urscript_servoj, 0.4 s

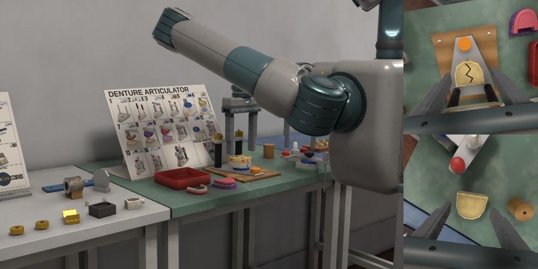R joints 98 52 -95 111 -85 89 -58, 562 -285 876, 0 0 -100, 89 46 0, 82. L joints 115 16 -112 104 111 -71 81, 545 15 901, -1 1 -100, -1 100 1, 82. Torso joints 584. Base. Camera -614 1078 1220, 78 -61 -17, -61 -79 1
servoj([1.7123, 0.9054, -1.6586, 1.9460, -1.4854, 1.5610, -1.0135]) # right
rq_move(92) # right
servoj([2.0000, 0.2736, -1.9614, 1.8176, 1.9310, -1.2388, 1.4083]) # left
rq_move(92) # left
set_torso([0.584])
set_base([0.000, 0.000, 0.0000])

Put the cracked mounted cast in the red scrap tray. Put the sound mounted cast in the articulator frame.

servoj([1.9932, 0.2646, -1.9609, 1.8098, 1.9223, -1.2319, 1.4126]) # left
set_base([0.000, 0.000, -0.0003])
